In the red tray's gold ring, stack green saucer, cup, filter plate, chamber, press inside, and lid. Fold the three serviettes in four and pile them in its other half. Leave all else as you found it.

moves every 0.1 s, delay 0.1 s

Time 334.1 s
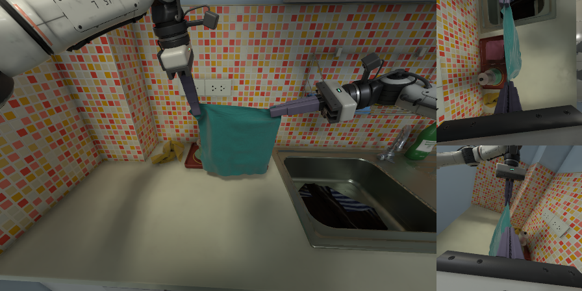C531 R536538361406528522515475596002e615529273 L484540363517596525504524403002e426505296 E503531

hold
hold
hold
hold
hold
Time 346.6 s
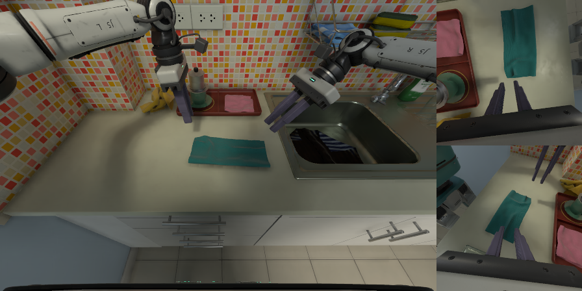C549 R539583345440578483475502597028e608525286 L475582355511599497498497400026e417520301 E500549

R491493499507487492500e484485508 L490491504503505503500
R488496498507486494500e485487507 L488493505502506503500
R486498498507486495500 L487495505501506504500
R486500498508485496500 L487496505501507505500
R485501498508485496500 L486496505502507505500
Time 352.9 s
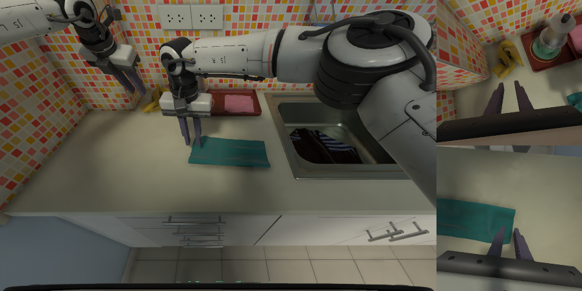C549 R478599341500600500400500508025e541520301 L428575382500591541599506488030e393518288 E500549

R498510500 L500501501502490496500
R499512500 L500501501501493497500
R499512500 L500500501500496499500
R500511500 L500500500
R500509500
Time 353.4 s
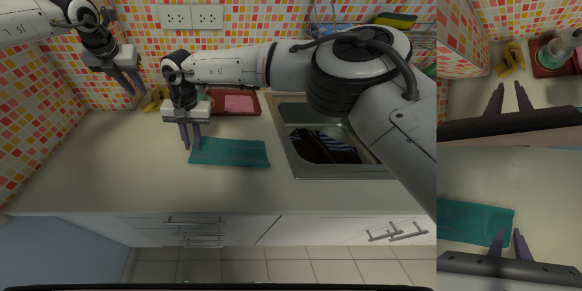C549 R477605341500600500400500508025e540524301 L428576383498590543600500505030e392518288 E500549

R500506500
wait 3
R500502500500500500497
hold
hold
R500502500499500500496
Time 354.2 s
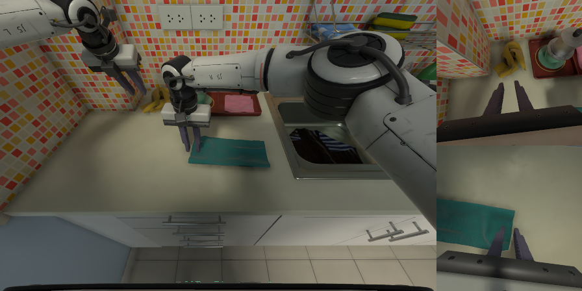C549 R477607341500600500400500509024e539525302 L427575383498590543600500505030e392518288 E500549

R501502500
R502502500500500500497
R503502500
R503502500500500500497
R504502500
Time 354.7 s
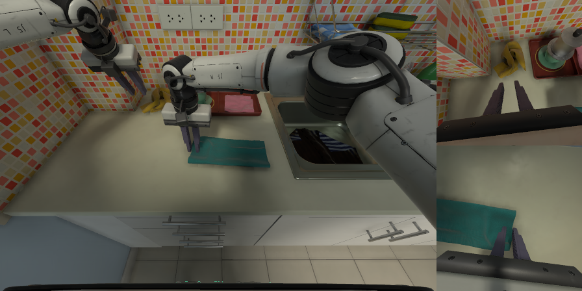C549 R478607341500600500400500509017e540525302 L427575383498590543600500505030e392518288 E500549

R504502500500500500497
R504502500
R504502500500500500497
R503502500
R502503500500500500497
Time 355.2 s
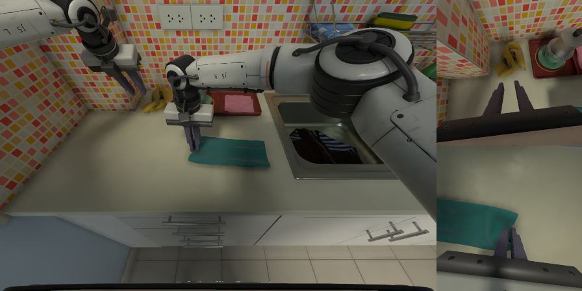C549 R479607341500600500400500509009e542524302 L428575383498590543600500505030e392518288 E500549

hold
R501502500500500499497
hold
hold
R500500499500499500506
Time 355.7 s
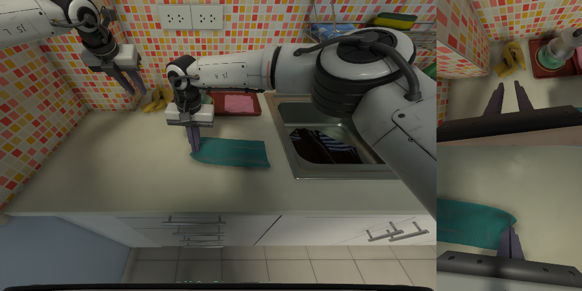C549 R480607341500600500400500509002e542524302 L427575383498590543600500505030e392518288 E500549

R500498499
R500497500
R500496500
R500497500
hold
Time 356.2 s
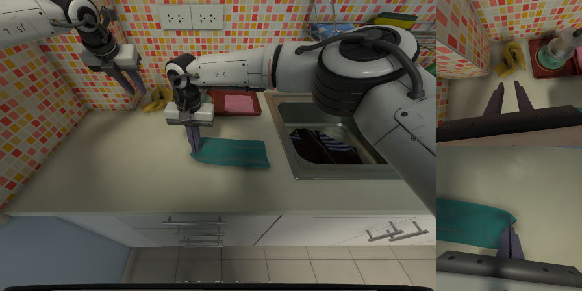C549 R480606341500600500400500508002e542523302 L427575383498590543600500505030e392518288 E500549

hold
hold
hold
R500500500500500500538
hold
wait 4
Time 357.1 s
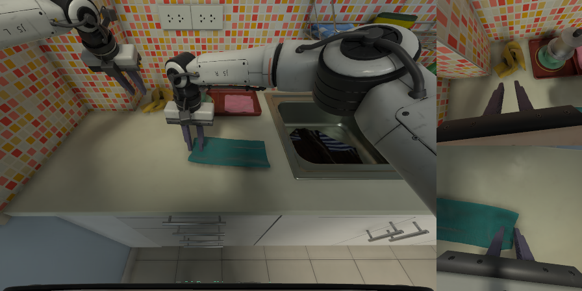C549 R480606341500600500400500508038e542523302 L428575383498590543600500505030e392518288 E500549

hold
hold
R499500500500500498500
R499501500499500496500
R498503500499500496500
R498504500500500496500
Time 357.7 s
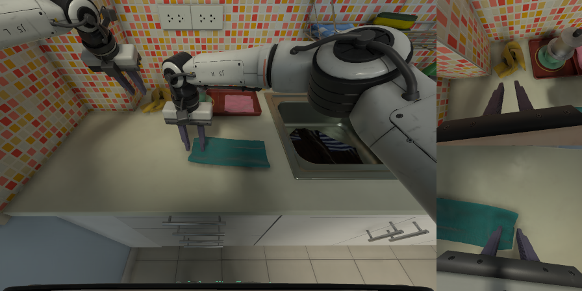C549 R479606341503600500400503508040e539524301 L427575383498590543600500505030e392518288 E500549

R500504500
R500503500
hold
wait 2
R500502501500500500495
hold
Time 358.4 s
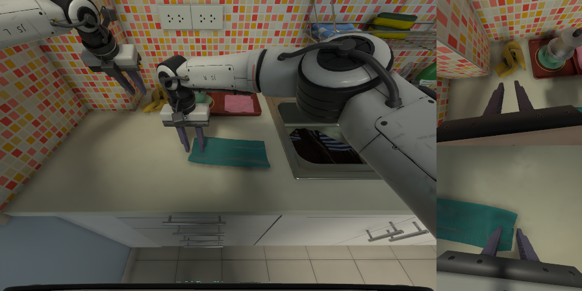C549 R479607341506600499401506508040e536525301 L428575383498590543600500505030e392518288 E500549

hold
R501502501500501499497
R502502501500501499495
R504501500500500500495
R505501500
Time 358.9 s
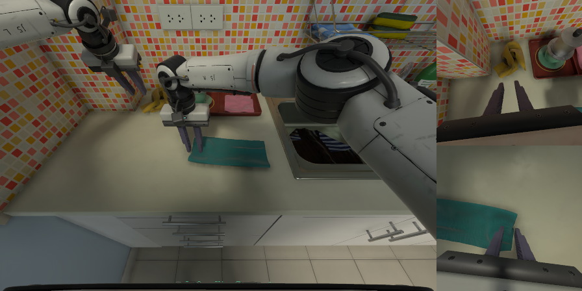C548 R479607341506600499401506509030e536525301 L428575383498590543600500505030e392518288 E500549

R506501500500500499495
R506501500
R505501500500500500495
R506501500e505494500
R506501500500500500495e503495500 Le500497499
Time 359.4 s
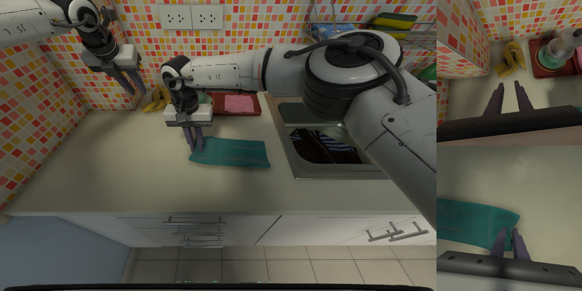C549 R481608341506600499401506508018e539524301 L428576383498590543600500505030e392518288 E500549

R505501500
R502501499500500500496
R501501499
R501501500500500500497
hold
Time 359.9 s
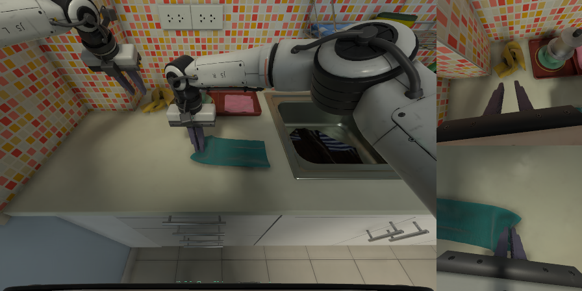C549 R483607341506600500401506508008e541522301 L427575383498590543600500505030e392517288 E500549

R500501500500500500497
hold
hold
R500500500499500500505
R500498500
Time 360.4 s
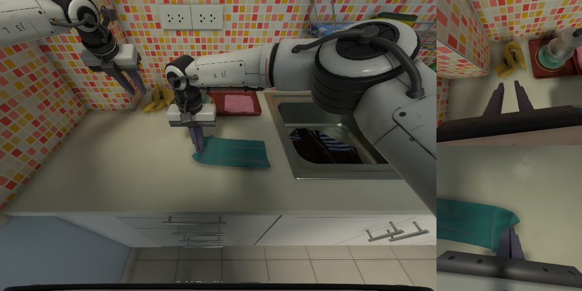C549 R484607341506600500401506508002e541522302 L428575383498590543600500505030e392517288 E500549

R500494500500500501500
R501491500
R502489500500500501500
R502488499500500501500
R502488500500500502500
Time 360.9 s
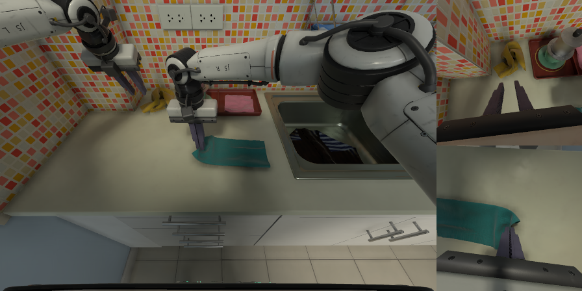C549 R484603341505600499400505508002e542520301 L428575383498590543600500505030e392517288 E500549

R502490500
R501493500
R500496500
R500498500
hold
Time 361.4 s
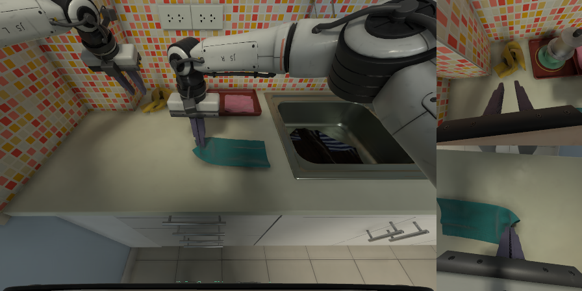C549 R485599341503600499400503508002e545518301 L428575383498590543600500505030e393517288 E500549

hold
R498501500
R496503500
R494505500
R493506501
R493508501
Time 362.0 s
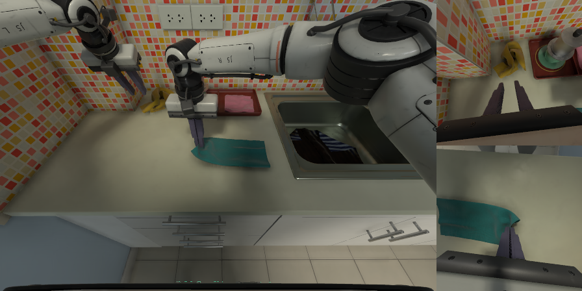C549 R483600340503600499400503508002e543519301 L427575383498590543600500505030e392517288 E500549

R493509501
R494508501
R495507500
R497506500
R498504500
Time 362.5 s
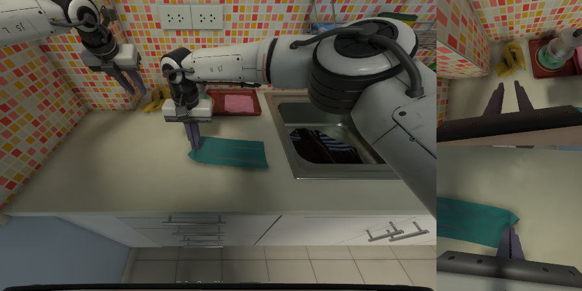C549 R480604341503600499400503508002e539522301 L427575383498590543600500505030e392517288 E500549

R499502500
hold
hold
R500500500500500499540
R500500500500500499540
R500500500500500500540
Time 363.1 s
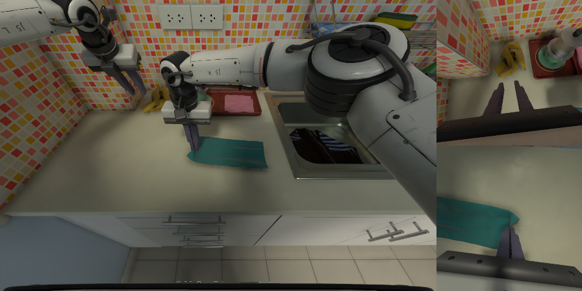C549 R479605341504600499400504508002e538523301 L428575383498590543600500505030e392517288 E500549

R501500500500500500540
R500500500500500500534
hold
R500500500
hold
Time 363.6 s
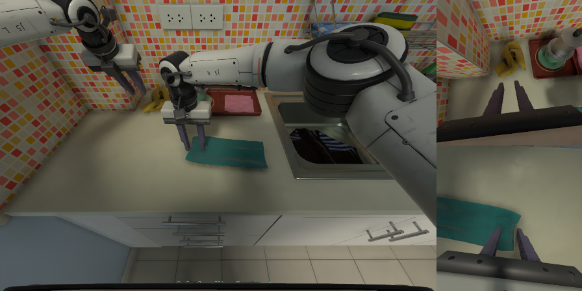C549 R479605341504600499400504508042e538523301 L428575383498590543600500505030e392517288 E500549

hold
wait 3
R500501500500500500495
R500503500
R500505500
R499506499500500500496
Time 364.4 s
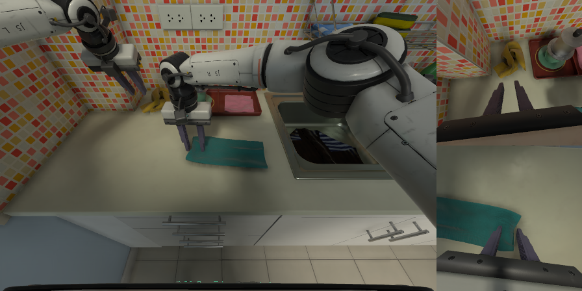C549 R479606341504600499400504508039e538523301 L427575383498590543600500505030e392517288 E500549

R499505499
R500503500
R500503500
hold
R500503500500500500500
hold
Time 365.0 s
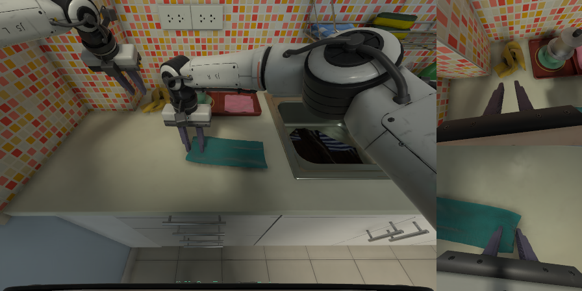C548 R479607341504600500400504508037e538524301 L427575383498590543600500505030e392517288 E500549

hold
R500503500500500500494
hold
hold
hold
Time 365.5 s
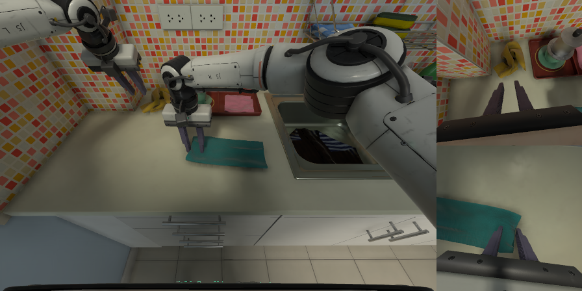C549 R479607341503600500400503508031e538524301 L427575383498590543600500505030e392517288 E500549

hold
hold
R501503500500500500495
R502503500500500499500
R503503500500500499494
R504503500
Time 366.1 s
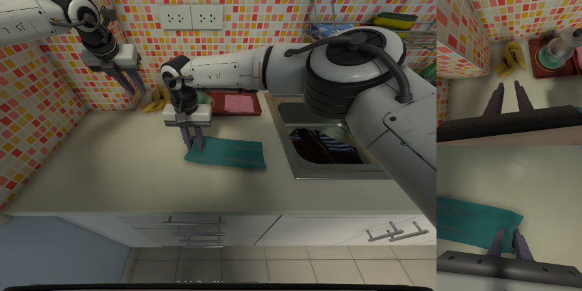C549 R479607341504600500400504508026e538524301 L427575383498590543600500505030e392517288 E500549

R504503500499500499495
R504503500
R504503499500500499495
R505503499500500498500
R504503500500500498497
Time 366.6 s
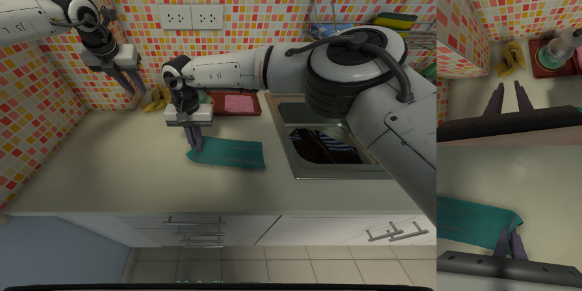C549 R481607341505600500400506508010e539523301 L428575383498590543600500505030e393517288 E500549

R504503500500500498500
R504503499499500498497
R504503499
hold
hold
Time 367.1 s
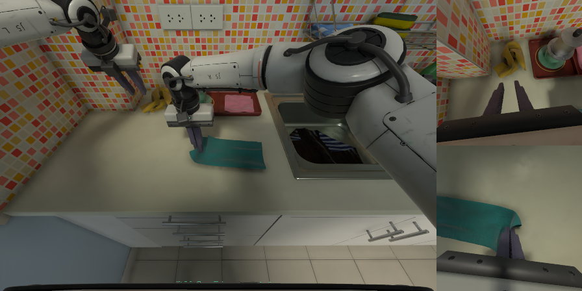C549 R483607341508600499401508508002e538523301 L428575383498590543600500505030e393517288 E500549

hold
R501503500500500499504
hold
hold
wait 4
R501501500500500501500
